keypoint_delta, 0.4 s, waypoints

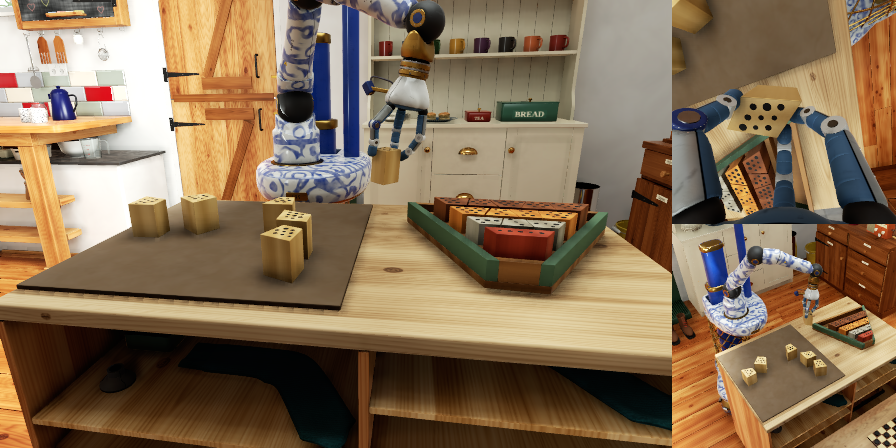R 122 131 896, -20 98 1, 84 17 52, 42, tips 0 -58 147, 12 7 147, -12 8 147. Base. Camera 285, -1 30 95, 100 2 0

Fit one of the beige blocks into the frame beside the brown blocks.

R564515487548502455476498477t500518500i499489497m501489497 B500500500
